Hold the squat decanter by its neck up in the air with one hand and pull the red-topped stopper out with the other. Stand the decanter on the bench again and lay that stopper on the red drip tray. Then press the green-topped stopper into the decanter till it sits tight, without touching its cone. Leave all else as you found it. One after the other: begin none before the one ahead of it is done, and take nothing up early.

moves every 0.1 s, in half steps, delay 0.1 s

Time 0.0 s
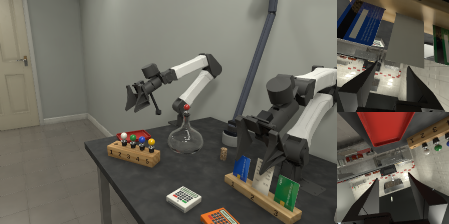C516 R456580509434542438561483423075 L552581391431561462556513418075

hold
R504484492500496502500 L496482506
R511460481502488508493 L493454514502500498500
R520436465508476510500 L484428535502514502500
R528422451512466509489 L471416559499538512496
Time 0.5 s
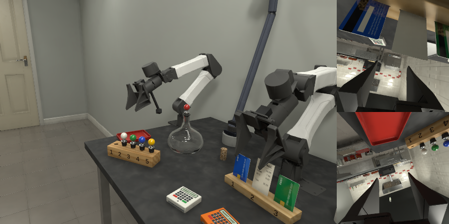C516 R458577507436542435565485426075 L551576393430562464555513417075

R537418442516458505500 L462428582499560516500
R545422442518456503485 L452440594499570520500
R555426443520454503500 L447444605497574522500
R564428449520452503496 L441446613497576526496
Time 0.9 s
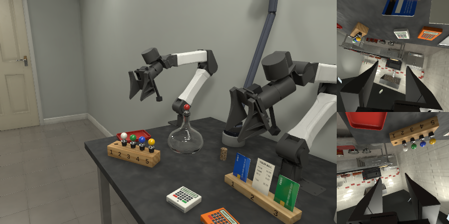C516 R466562497453548425583495445060 L543564409415553494518517403071

R570428459520452503500 L442456623497578526500
R577426468518452503496 L448468633499576524500
R583430476518450503500 L452478636499576524500
R589438484518448503496 L454488630499576524497
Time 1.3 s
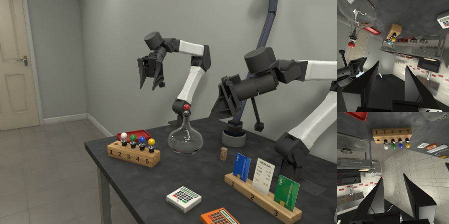C516 R480548490477557421596502473052 L533558433417540538466516407067

R594446494518448501500 L454502620499576524500
R600450501518448499500 L457512614499576524500
R598460507520452499500 L467516600499574526500
R593472514520456499500 L476520581499568524500
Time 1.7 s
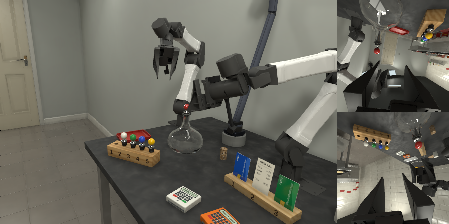C516 R498538489503567426600505508048 L524559456440530574424507436064

R577488514520468499500 L485520561499556520500
R555500511518482497500 L492520542501544514500
R534506508514492497500 L495512528500528510500
L497506514502514504500
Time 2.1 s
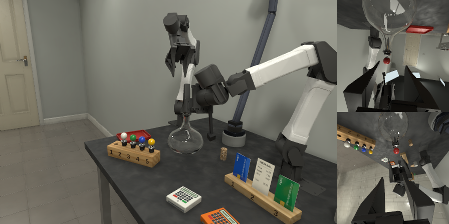C516 R512537492518575437596501528048 L522565466466526590406498465064

hold
hold
L498498504
L506510502506502504500
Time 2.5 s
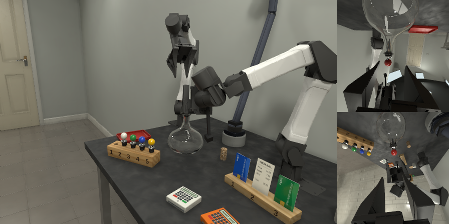C516 R513537492519576438596500529048 L522565467468525591405497468064

L512528503512500503491
L513548519518500501500
L504550538518500501494
L496542548518500501500
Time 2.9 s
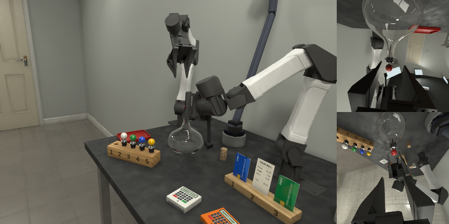C516 R513537492519576438596500529048 L523571469467517593406499466049

L494536550514502501500
L498532542510502500500
L499528530506500498500
L501520518
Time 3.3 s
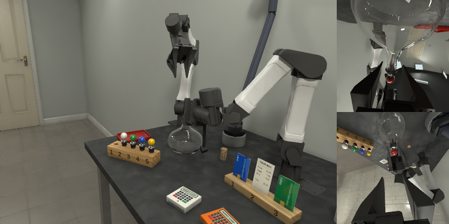C516 R513537492519576438596500529048 L521576478467508594406500467049

L500514508500500498497
L502510502500500498500
L500508500500500498460
L500508502500500498460
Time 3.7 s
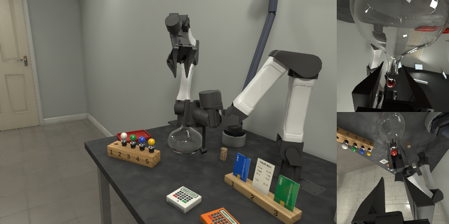C516 R513537492519576438596500529048 L521577479467507594406500467034

L502508502500500498472
hold
hold
hold
L496510498494498508516
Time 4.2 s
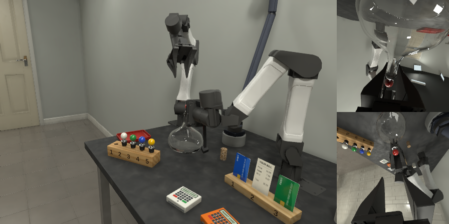C516 R513537492519576438596500529048 L522577480468507594406505468026

hold
hold
hold
L498508504500502496500
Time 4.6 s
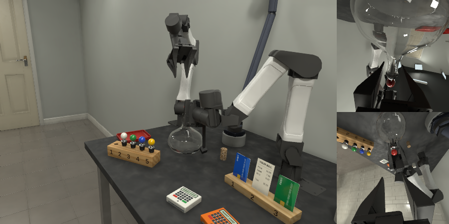C516 R513537492519576438596500529048 L521577479467507594405501467042

L497506512502506490500
L493502516501510488500
L491498518501510488500
hold
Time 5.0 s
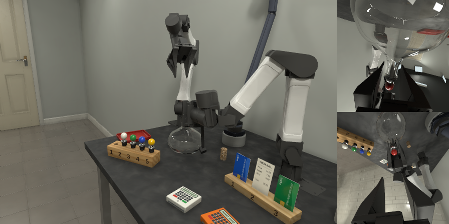C516 R513537492519576438596500529048 L520578481471508595405506471042

L498502508500504494500
hold
L500502506500504496460
L500502506500504496460
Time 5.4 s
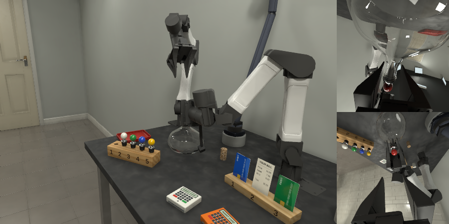C516 R513537492519576438596500529048 L520577482472508596404508472041

L500502504500502496469
hold
L500504502500502498500
hold
L500504504
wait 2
R502502506 L494484504502502506500
R504506510502502500497 L488462507505502516500
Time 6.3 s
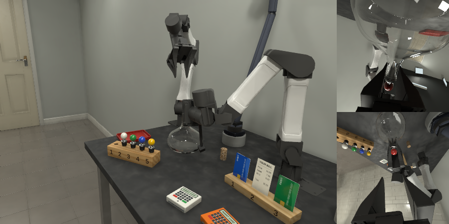C516 R513537492519576438596500529048 L520577482473508596404509473027

R506512510 L484434505505502526500
R506516508 L482406505508504534500
R506520504502504500500 L486384505508504536500
R506520502502506498500 L490364504
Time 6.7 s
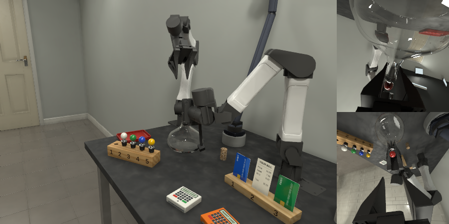C516 R514539493519577439596499528045 L519575482473508596404508472026

R506522496504504498500 L488350505
R506520490504504498500 L486344507
R503520486506504498500 L488354505
R501520482506504498500 L492370502
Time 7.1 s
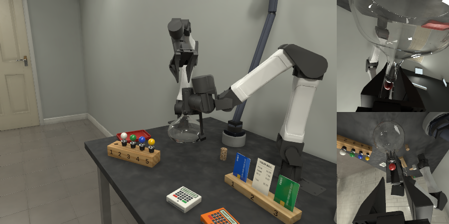C516 R515542493519578440597497526045 L519564482473508596404509472026

R499516482 L496386504
R501512486504502500500 L496396504
hold
R500508494
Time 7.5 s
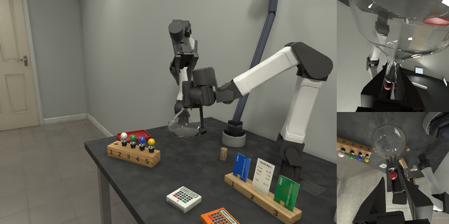C516 R516544490519579442597495525045 L519559481473508596404509472026

hold
hold
R499516480
R502528466500502500495
R506538456
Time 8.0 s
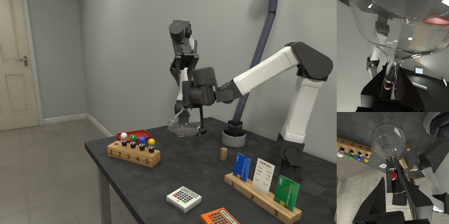C516 R516546488519579441597495525045 L519559481473508596404510472026

R508538456502500500494
R506530462
R505522472
R501516484500502500500
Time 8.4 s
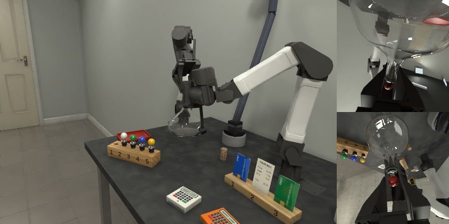C516 R517551481519579441597495525039 L519559481473508596404510472026

hold
R500510496
R500506496502500500461
hold
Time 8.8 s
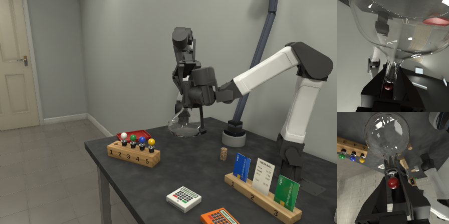C516 R518552480519579441597495525037 L519559481473508596404510472026

hold
L494408504
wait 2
R498484494496502502500 L492416504508504538500
R498462490492500502500 L490424506508504534500
R499442486486500503500 L492432504505504530500
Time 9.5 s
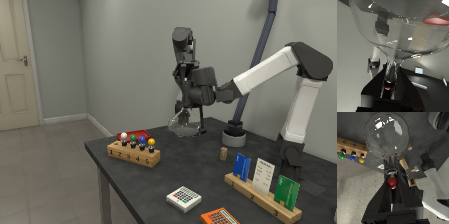C516 R518551480519579441597495525023 L519559482473508596404509472026

R501424482478500503500 L492444502505504526500
R501408476472500501500 L496456504503504522500
R501400470470498501500 L498464504503502518500
R503414474478498501500 L496462502
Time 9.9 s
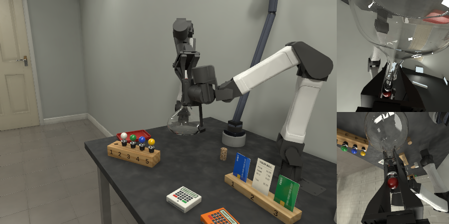C516 R517541480518575437597498525023 L519558482473508596404509472026

R503430478
R502458492500500498500 L494446504505504526500
R502478504510500498500 L494438504505504530500
R505490512514500497500 L494432504508504534500
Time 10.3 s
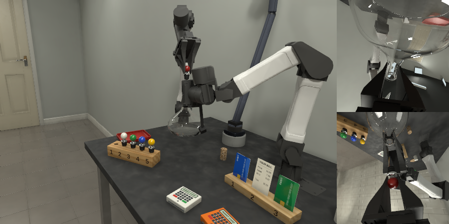C516 R517531478518573434597499525023 L519559482473509596405510472026

R503490512512502497500 L494426504508504536500
R502492508508502498500 L496424506
R500492504506500498500 L494426506508504536500
R500494500502500500500
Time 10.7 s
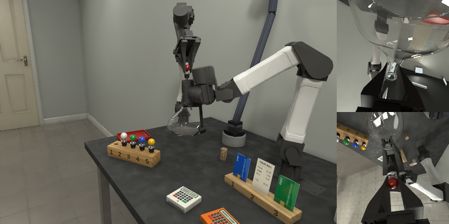C516 R517531480519578441597495525023 L519558482473508596404509472026

hold
hold
R478496511494514500500 L498450506508506534500
R457498526492526502500 L500472508
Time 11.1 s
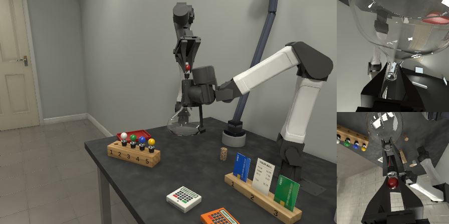C516 R517530481519579441597495524023 L519558482473508596404509472026

R436514535496540502500 L499494512
R421528534502550500500 L495506512505506530500
R413544528506556496500 L492508510
R415550520510556496500 L492498506
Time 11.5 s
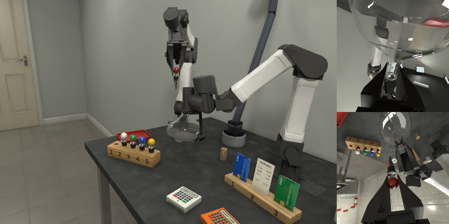C516 R504535487502580440600495497023 L519567482473508596404506473026

R419556516514556493500 L492486506
R421560514516556493500 L490476506507504530500
R421566516516556491500 L490476506505504526500
R421572520516556491500 L492482506505504522500
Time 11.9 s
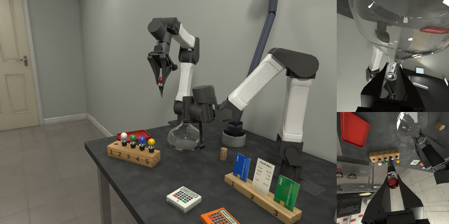C516 R489546490485586451591493460023 L520575482473508596404507473026

R421580528516554491500 L494488504505504516500
R424586536516554491500 L498496504502504510500
R428594543518556491500 L504506504500502504500
R436596547518554493500 L506514500500502500530
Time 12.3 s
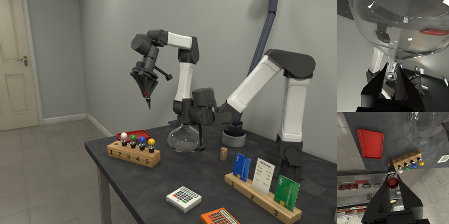C516 R475562496476592468570494429023 L520577483474508596404508473026

R446594547516550493500 L506514500500502498500
R458586544514542493500 L506514502
R472572533510530496500
R485558523506518498500
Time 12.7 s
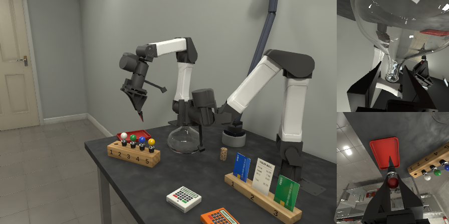C516 R466578504473595486545499411023 L520577482474508596404508473056

R493536512
hold
hold
hold
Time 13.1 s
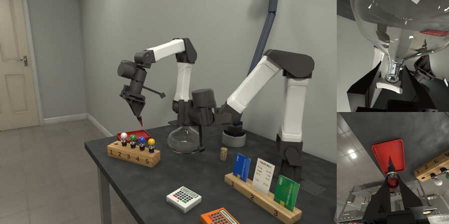C516 R465584506473596488541500409023 L520577482474508596404508473056

R496520504 L507502486498498498511
R496534506 L509494468
R498546508502500500500 L512474451496498500500
R498550506 L513458443496500504500
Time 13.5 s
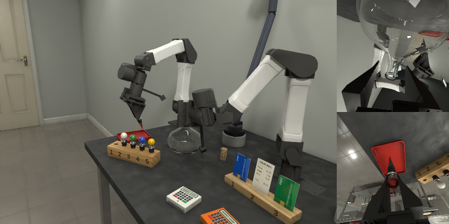C516 R465587507474596488541500409023 L520577479473510596405509472067

R498548506500500500500 L517446443496500504500
R494540504 L512446447494500502496
R478528493498500502500 L488458453492494496500
R463518482496498502500 L456476460487484489494
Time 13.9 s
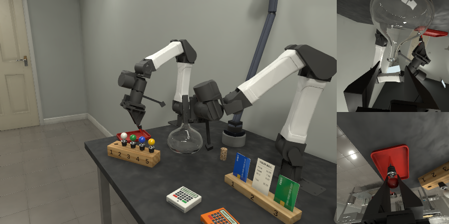C516 R465595507474596488541500409023 L523570468471515595405509470063

R455522478 L428486467477474481500
R451532474 L411496470469466475495
R453540476 L398504469465462470500
R459544482 L395514471464460464494
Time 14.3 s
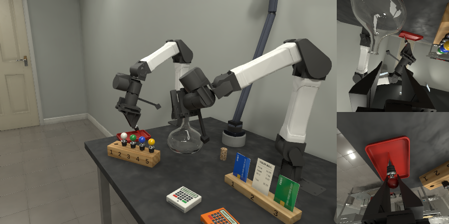C516 R459597505474596487542499409023 L509568461458534584414514451052

R467546484 L391518471464460464500
R475548487 L395522471464460464496
R484546491 L401528475464458464500
R490542494500500498519 L409536480464458466500
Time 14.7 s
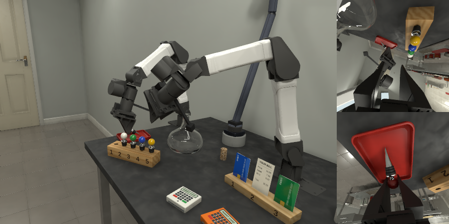C516 R454604502473595487542499409023 L488570455449562560435517426042

R494532498 L433542485466462468500
L457542488468468467500
L480536493475474473500
R504514504 L494530498481480479500
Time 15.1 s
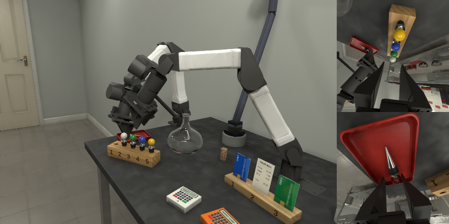C516 R453607501473595487541499409042 L475576452451581532457510410042

L504522500489488486500
L502514502
hold
hold
R504476504500498498503
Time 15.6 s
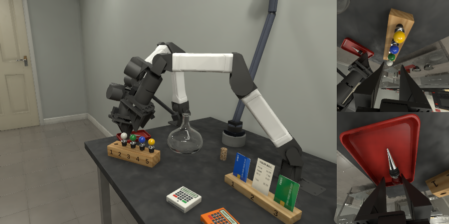C516 R453607501473595487541499409042 L475577451454585525464508407042

R506438506500498498516 L502510500498498496500
R506390504496494504500
R500358500491488512515
R502352498487482519500
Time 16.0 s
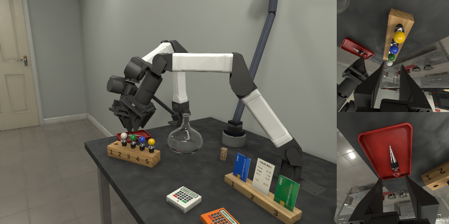C516 R455595503474596487544500410069 L475577451454585525464508407042

R508368500487480517500
R510398502489482515500
R508426500491484512500
R506454500494488508500
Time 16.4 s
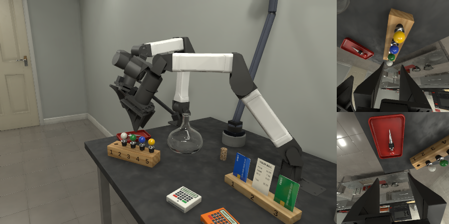C516 R455574502466591476554498416073 L475577451454585525464508407042

hold
hold
hold
L492522506498498498500
L483536513500496498497
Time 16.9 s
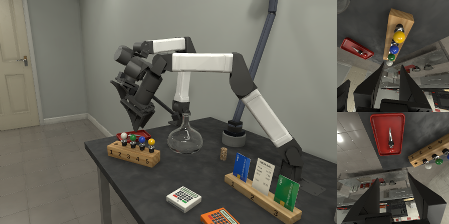C516 R456571502465590474557498418073 L475577451454585525464508407042

L477550517500496500500
L477558517500496500500
L479558515500496500500
L482556511
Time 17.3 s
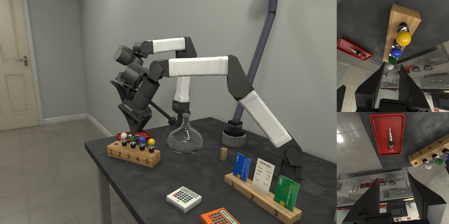C516 R456571502465590474557498418073 L472583454453585525465508407039

L486550509498496498500
L492542506498496498497
hold
L498524502
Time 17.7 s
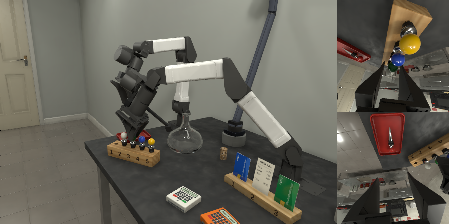C516 R456571502465590474557498418073 L469589456452584524467508406036

hold
L498518502498500498464
hold
L498518502
